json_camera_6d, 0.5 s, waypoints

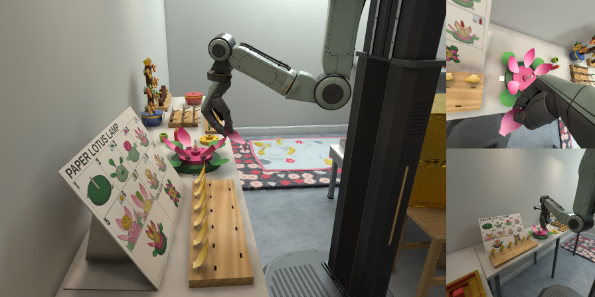R 13 -61 1087, 49 86 17, -70 27 66, 0, tips 19 47 149, 31 63 150, 8 63 150, -14 52 68. Base. Camera 517, 0 -92 -38
{"arm": {"position": [0.013, -0.061, 1.087], "rotation": [-0.522, 0.444, -0.728, -0.699, 0.266, 0.663], "gripper": 0.000, "thumb": [0.019, 0.047, 0.149], "index": [0.031, 0.063, 0.150], "middle": [0.008, 0.063, 0.150], "ring": [-0.014, 0.052, 0.068]}, "base": [0.000, 0.000, 0.000]}

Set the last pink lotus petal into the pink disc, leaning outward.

{"arm": {"position": [-0.023, -0.103, 1.189], "rotation": [-0.991, 0.121, -0.051, -0.053, -0.010, 0.999], "gripper": 0.000, "thumb": [0.020, 0.055, 0.147], "index": [0.030, 0.058, 0.149], "middle": [0.008, 0.060, 0.148], "ring": [-0.014, 0.051, 0.068]}, "base": [0.000, 0.000, 0.000]}
